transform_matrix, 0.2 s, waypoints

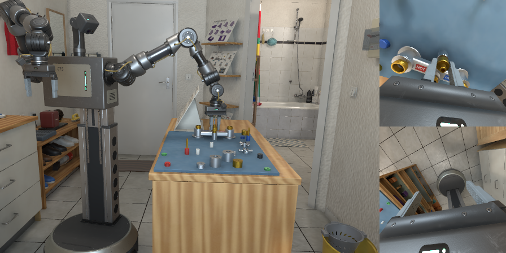R 452 60 1144, 0 0 -100, 0 -100 0, 110. L -64 732 939, 0 0 -100, 38 -92 0, 28. Base. Camera 1558 906 1292, -96 -19 -21, -20 98 3
right matrix: 1.000 0.000 0.000 0.452 0.000 -1.000 0.000 0.060 0.000 0.000 -1.000 1.144; gripper: 0.110
left matrix: 0.925 0.380 0.001 -0.064 0.380 -0.925 -0.002 0.732 0.000 0.002 -1.000 0.939; gripper: 0.028
base: 0.000 0.000 0.000

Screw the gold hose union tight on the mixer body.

right matrix: 1.000 0.000 0.000 0.453 0.000 -1.000 0.000 0.061 0.000 0.000 -1.000 1.144
left matrix: 0.985 -0.170 -0.001 -0.063 -0.170 -0.985 -0.003 0.733 -0.001 0.003 -1.000 0.939; gripper: 0.000
